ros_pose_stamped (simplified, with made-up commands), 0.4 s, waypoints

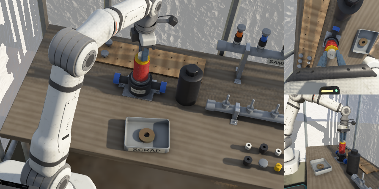R 544 -183 187, -1 0 -100, -92 -40 1, 29. Camera -530 -320 1354, 61 7 -79, 19 -98 6
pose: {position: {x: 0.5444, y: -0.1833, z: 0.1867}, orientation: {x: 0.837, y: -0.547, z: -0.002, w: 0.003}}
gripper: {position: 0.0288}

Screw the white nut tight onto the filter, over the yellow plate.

pose: {position: {x: 0.5444, y: -0.1811, z: 0.1874}, orientation: {x: 0.705, y: -0.709, z: 0.000, w: 0.005}}
gripper: {position: 0.0000}
